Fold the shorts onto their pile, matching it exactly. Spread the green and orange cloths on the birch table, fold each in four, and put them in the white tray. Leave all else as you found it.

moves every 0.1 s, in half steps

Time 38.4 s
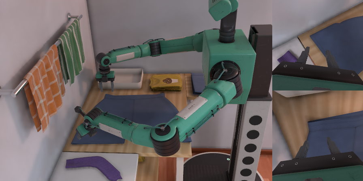C532 R445746649500600500600500496058e525695695 L424744537460580545574499568052e524687458

R495528530500504500500 L448534538504506506500e462534558
R495528530500504500500 L448538537506504506500e466534558
R494526530500506500503 L449538535506504506500
R495526530500506500500 L448536537506506506500
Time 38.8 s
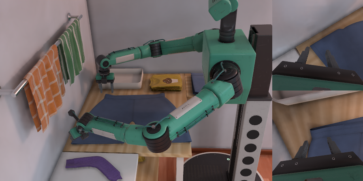C532 R443752655500600500600500492061e527697696 L413753545459577550576499564052e516693470

R496524528500506500500 L452534533506504506500
R498516518 L471520521
L491504507501500503500
hold
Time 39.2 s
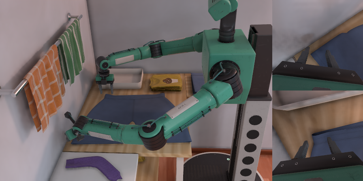C532 R442755658500600500599500490061e527699697 L407757549458574552578500563052e513698478

hold
hold
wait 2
L504498501
R504496499 L504496501
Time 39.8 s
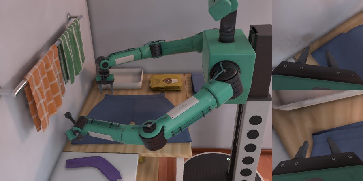C532 R443755658500600500599500490061e527699697 L407757549458574552577500563052e513698478

hold
hold
hold
R503508499 L504504499
R503518499 L505512498
